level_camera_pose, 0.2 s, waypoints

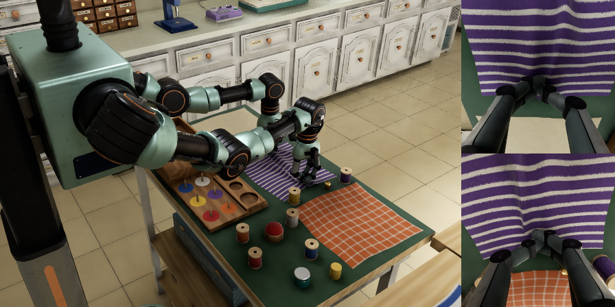R 205 810 1054, 1 100 0, 86 -1 51, 0, tips 0 1 141, 12 -2 144, -12 5 142. L 111 810 1222, 0 100 0, -86 0 -51, 0, tips 0 3 144, 12 2 146, -12 -8 146. Base. Camera 827, -1 56 83, 100 2 0
R551702514501600500586499551000t500500500i500500500m500500500 L528703555500600500414500449000t500500500i500500500m500500500 B500500500

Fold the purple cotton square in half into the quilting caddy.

R551703514500600500586500551000t500513492i500485492m500493497 L527703555500600500414500449000t500479487i500516491m500519491
